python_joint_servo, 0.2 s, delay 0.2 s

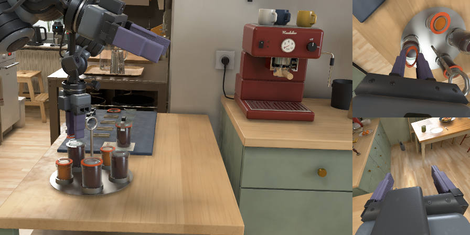R joints -7 22 -6 135 10 -59 16, 526 -291 1228, 93 -9 -36, -10 -100 1, 94. L joints 63 39 -109 116 -65 -34 29, 279 163 919, 0 0 -100, 72 -69 0, 28. Torso joints 607. Base. Camera 544 -961 1302, 3 96 -28, 100 -1 4
right.servo_j([-0.130, 0.385, -0.099, 2.348, 0.181, -1.028, 0.274])
right.gripper.move(0.094)
left.servo_j([1.093, 0.673, -1.905, 2.016, -1.126, -0.599, 0.508])
left.gripper.move(0.028)
torso.move(0.607)
base.move(0.000, 0.000, 0.000)

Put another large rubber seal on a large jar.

right.servo_j([-0.130, 0.385, -0.098, 2.348, 0.180, -1.028, 0.275])
left.servo_j([1.081, 0.675, -1.910, 1.997, -1.105, -0.604, 0.481])
left.gripper.move(0.026)
